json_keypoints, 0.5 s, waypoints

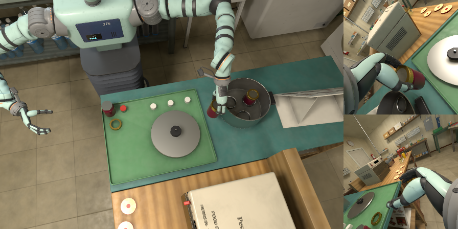R 459 -265 186, 13 95 -27, 99 -13 0, 67, tips 13 0 104, 18 79 105, 3 79 105. L 537 427 218, -1 -1 -100, -100 0 1, 50, tips 14 -7 104, 17 -69 105, 4 -71 105. Base. Camera 896 135 1085, -38 11 -92, 20 98 3
{"right": {"points": [444.3, -379.4, 218.8, 416.4, -259.3, 185.9, 502.3, -270.7, 185.8], "thumb": [12.5, -0.4, 104.5], "index": [17.6, 79.0, 105.5], "middle": [3.4, 78.9, 105.5]}, "left": {"points": [538.5, 427.9, 338.1, 501.8, 427.1, 218.7, 571.8, 427.2, 217.6], "thumb": [13.7, -7.3, 104.4], "index": [17.1, -68.9, 105.0], "middle": [3.7, -71.1, 105.4]}, "base": [0.0, 0.0, 0.000]}

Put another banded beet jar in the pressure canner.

{"right": {"points": [444.6, -379.4, 218.2, 416.8, -259.3, 185.5, 502.5, -270.6, 185.4], "thumb": [13.0, -0.9, 104.4], "index": [17.8, 79.6, 105.4], "middle": [3.2, 79.1, 105.5]}, "left": {"points": [544.5, 533.8, 329.5, 520.6, 517.7, 209.8, 565.1, 549.5, 209.1], "thumb": [15.3, -32.4, 100.3], "index": [16.6, -54.9, 103.0], "middle": [4.2, -60.9, 103.6]}, "base": [0.0, -0.2, 0.000]}
